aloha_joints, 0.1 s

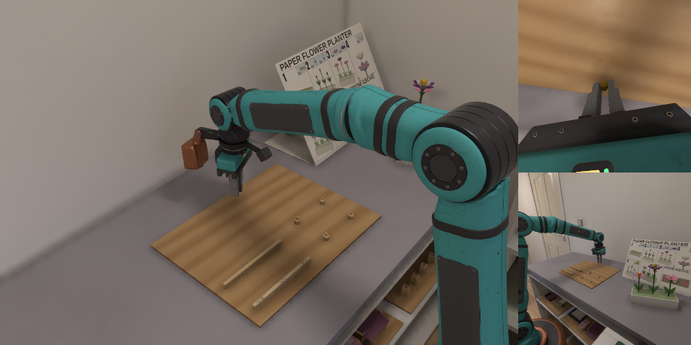R joints -15 9 100 0 70 -29, 711 179 53, 0 0 -100, -70 72 0, 13. Camera -219 568 819, 73 -36 -58, -45 -89 -1
[-0.269, 0.159, 1.752, -0.002, 1.225, -0.501, 0.12]

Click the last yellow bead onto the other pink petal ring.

[-0.171, 0.134, 1.728, -0.002, 1.275, -0.599, 0.00]
